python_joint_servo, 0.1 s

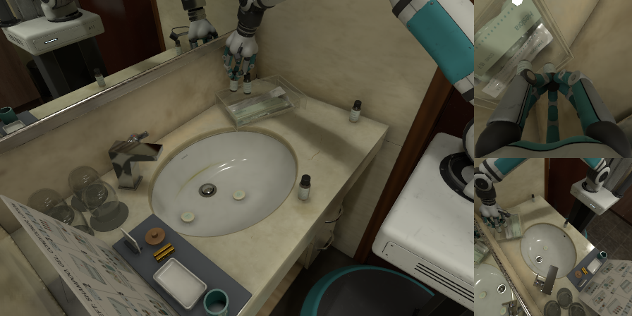R joints 14 50 64 10 51 5, 793 -151 931, 28 6 -96, 88 -41 23, 16, tips 0 -16 147, 15 -5 147, 9 13 147, -10 13 146, -16 -5 147. Torso joints 643. Base. Camera 149 565 1416, 50 -54 -68, -76 -65 -4
arm.servo_j([0.247, 0.876, 1.123, 0.167, 0.883, 0.083])
arm.gripper.move(0.016)
arm.move_thumb(0.000, -0.016, 0.147)
arm.move_index(0.015, -0.005, 0.147)
arm.move_middle(0.009, 0.013, 0.147)
arm.move_ring(-0.010, 0.013, 0.146)
arm.move_little(-0.016, -0.005, 0.147)
torso.move(0.643)
base.move(0.000, 0.000, 0.000)

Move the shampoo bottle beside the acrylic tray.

arm.servo_j([0.247, 0.886, 1.117, 0.167, 0.879, 0.083])
arm.gripper.move(0.001)
arm.move_thumb(0.000, -0.004, 0.140)
arm.move_index(-0.002, 0.001, 0.137)
arm.move_middle(0.000, -0.001, 0.138)
arm.move_ring(-0.001, 0.002, 0.139)
arm.move_little(0.000, -0.001, 0.138)
